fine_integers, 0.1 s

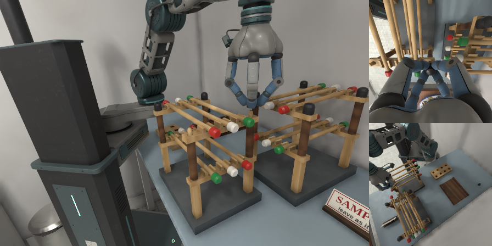R -107 -522 303, 0 0 -100, -10 -99 -1, 15, tips 0 -17 157, 17 0 157, 0 18 158, -18 0 157. Base. Camera -566 -477 431, 89 25 -37, 23 -97 -10
-10729,-52202,30350,-31323,1644,-52,1547,0,-1667,15697,1708,0,15685,0,1780,15785,-1756,0,15722,0,0,0

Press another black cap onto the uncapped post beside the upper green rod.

-10693,-52178,30223,-31356,1666,-33,82,0,531,14405,-1398,0,13551,0,-1726,13411,1430,0,13520,31,-1,1
